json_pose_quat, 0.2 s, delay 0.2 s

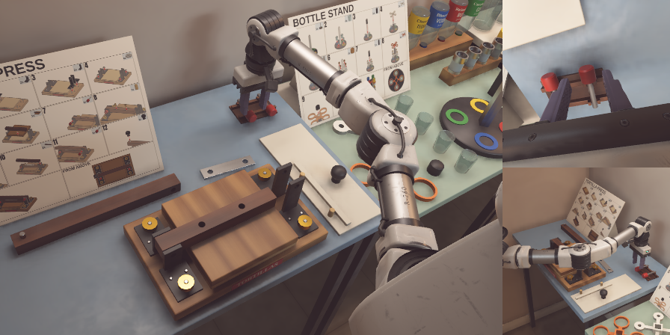R 893 -158 856, 0 0 -100, 1 100 0, 44. Base. Camera 145 398 1666, 53 -41 -74, -50 -86 12
{"arm": {"position": [0.893, -0.158, 0.856], "rotation": [0.002, -0.005, -1.000, 0.000], "gripper": 0.044}, "base": [0.000, 0.000, 0.000]}

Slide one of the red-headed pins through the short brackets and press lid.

{"arm": {"position": [0.893, -0.157, 0.848], "rotation": [0.001, -0.010, -1.000, 0.000], "gripper": 0.038}}
